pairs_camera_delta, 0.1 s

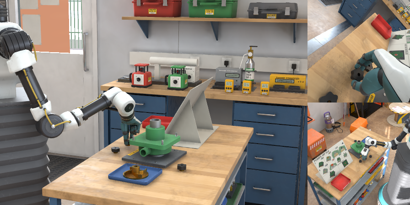R -117 172 2020, -1 98 21, 20 -20 96, 28, tips 14 27 124, 23 70 125, 6 71 126, -10 42 56, -22 42 51. Base. Camera 615, 1 -98 -20

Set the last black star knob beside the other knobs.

position x=+0 y=+12 z=+2 rotation rx=+0.0 ry=-0.1 rz=-0.1 grip=-15 thumb thumb_x=+0 thumb_y=+8 thumb_z=-2 index index_x=+0 index_y=-2 index_z=-1 middle middle_x=+0 middle_y=-6 middle_z=-2 ring ring_x=+0 ring_y=+0 ring_z=+0 little little_x=+0 little_y=+0 little_z=+0 | base forward=+0 left=+0 turn_left=+0.0
